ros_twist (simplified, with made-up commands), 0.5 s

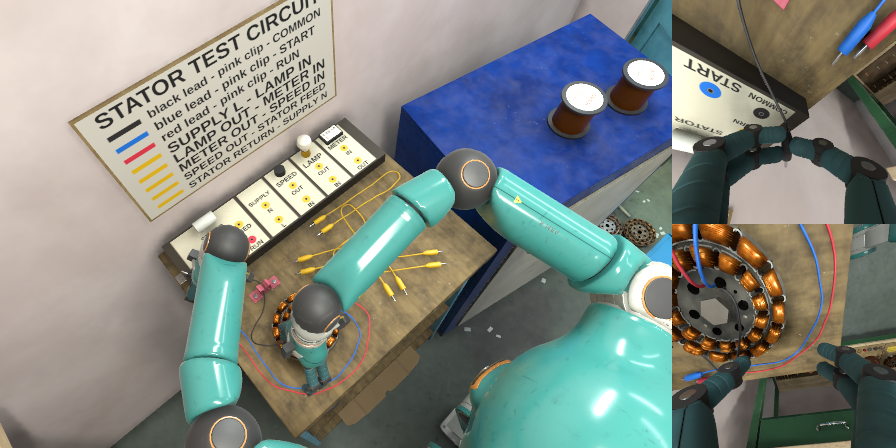R 440 182 60, 5 25 -97, -97 23 1, 72, tips 0 -46 146, 12 44 146, -12 44 146. L 715 200 65, 44 23 -87, -46 89 1, 4, tips 0 14 130, 12 -6 131, -12 -7 132. Base. Camera 253 241 942, 34 -32 -88, -73 -68 -3

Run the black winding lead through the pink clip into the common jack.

right_twist: {linear: {x: 0.000, y: 0.000, z: 0.000}, angular: {x: 0.00, y: 0.00, z: 0.00}}
right_gripper: {position: 0.072}
right_thumb: {thumb_x: 0.000, thumb_y: 0.000, thumb_z: 0.000}
right_index: {index_x: 0.000, index_y: 0.000, index_z: 0.000}
right_middle: {middle_x: 0.000, middle_y: 0.000, middle_z: 0.000}
left_twist: {linear: {x: 0.002, y: -0.004, z: 0.022}, angular: {x: -0.48, y: 0.17, z: 0.15}}
left_gripper: {position: 0.000}
left_thumb: {thumb_x: 0.000, thumb_y: 0.000, thumb_z: 0.000}
left_index: {index_x: 0.000, index_y: 0.000, index_z: 0.000}
left_middle: {middle_x: 0.000, middle_y: 0.000, middle_z: 0.000}
cmd_vel: {linear: {x: 0.000, y: 0.000}, angular: {z: 0.000}}
